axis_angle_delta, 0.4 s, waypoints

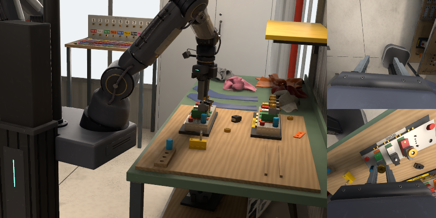R 379 -371 144, 0 1 -100, 99 -14 0, 22. L 336 359 168, 0 1 -100, 18 -98 -1, 70. Base. Camera -1213 -973 562, 87 42 -27, 44 -90 4

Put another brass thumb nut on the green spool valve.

right position: 0.0 -0.1 -0.1; rotation: -0.07 -0.03 -1.00 0.2; gripper: 1.6
base: 0.0 0.0 0.0
